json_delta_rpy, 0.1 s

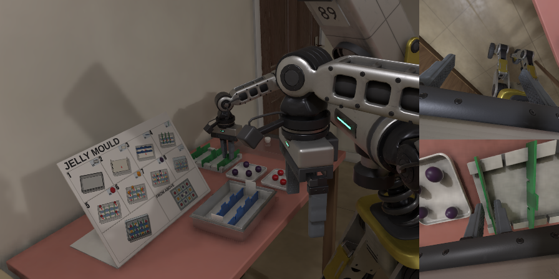R 331 -519 39, 0 -1 -100, 77 -63 0, 18. L 289 282 315, 0 0 -100, 0 -100 0, 110. Base. Camera 441 780 647, -3 -92 -38, -99 7 -8

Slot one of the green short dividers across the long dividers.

{"right": {"rotation": {"roll": 0.0, "pitch": 0.0, "yaw": -0.2}, "grip": 0.00}}
